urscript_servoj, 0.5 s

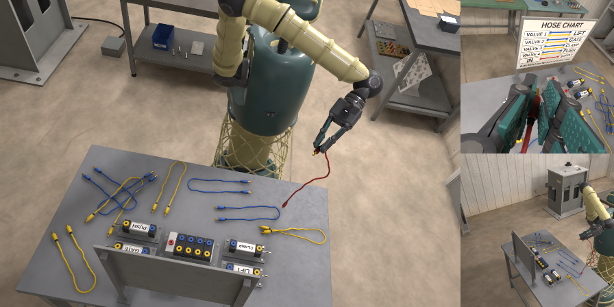R joints 155 4 63 101 -78 -93 -67, 644 81 552, 65 -51 -56, -61 -79 0, 13. Torso joints 640. Base. Camera 1301 -244 1299, -61 5 -79, -6 99 11
servoj([2.7073, 0.0783, 1.0969, 1.7626, -1.3618, -1.6215, -1.1635])
rq_move(225)
set_torso([0.640])
set_base([0.000, 0.000, 0.0000])

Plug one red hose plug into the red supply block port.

servoj([2.7073, 0.0784, 1.0971, 1.7622, -1.3610, -1.6215, -1.1641])
rq_move(238)
set_base([0.000, 0.000, 0.0001])
